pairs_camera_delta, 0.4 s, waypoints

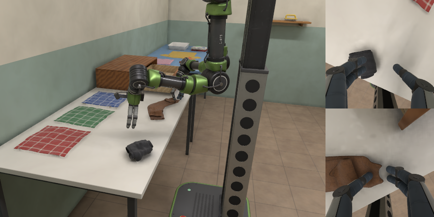R 98 -74 1883, -7 94 33, 72 -18 67, 30, tips 0 -25 146, 12 22 146, -12 23 146. L -142 56 1215, -17 92 34, -15 -37 92, 59, tips 0 39 146, 12 -38 147, -12 -38 146. Base. Camera 642, 3 -93 -37

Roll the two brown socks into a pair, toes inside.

R: position x=-3 y=+3 z=-2 rotation rx=-0.3 ry=-0.2 rz=+0.4 grip=-30 thumb thumb_x=+0 thumb_y=+29 thumb_z=-13 index index_x=+0 index_y=-22 index_z=-8 middle middle_x=+0 middle_y=-22 middle_z=-8 | L: position x=+0 y=+0 z=+0 grip=+1 thumb thumb_x=+0 thumb_y=+0 thumb_z=+0 index index_x=+0 index_y=+0 index_z=+0 middle middle_x=+0 middle_y=+0 middle_z=+0 | base forward=+0 left=+0 turn_left=+0.0
